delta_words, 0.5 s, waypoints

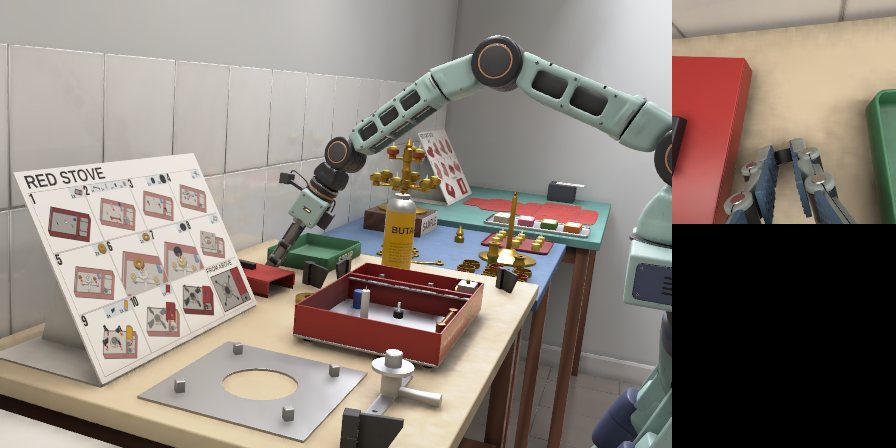R -103 392 1491, -48 87 8, 17 1 99, 16. Base. Camera 1236, 2 19 98, 100 -8 0

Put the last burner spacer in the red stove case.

R up 35 near 10 tipnear 6 cw 8 tipright 1 close 8 B500500500
